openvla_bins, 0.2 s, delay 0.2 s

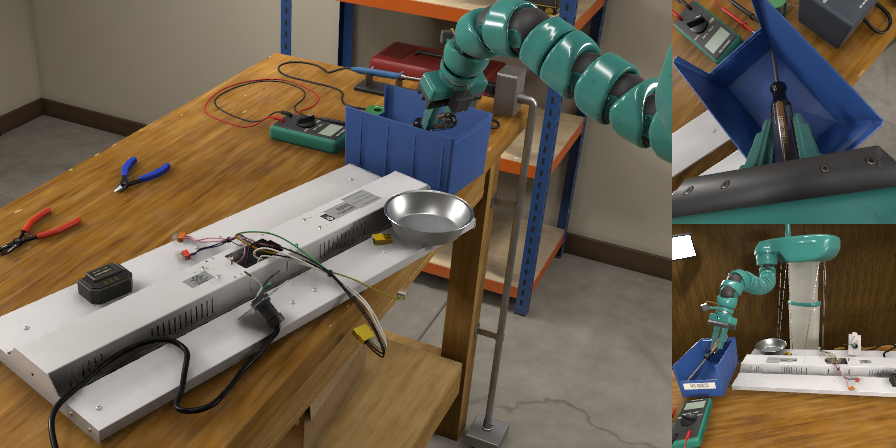R 183 -188 1748, -20 55 81, 90 -21 37, 26. Camera 808, 3 -87 -49

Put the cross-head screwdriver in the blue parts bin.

128 137 133 128 128 128 58
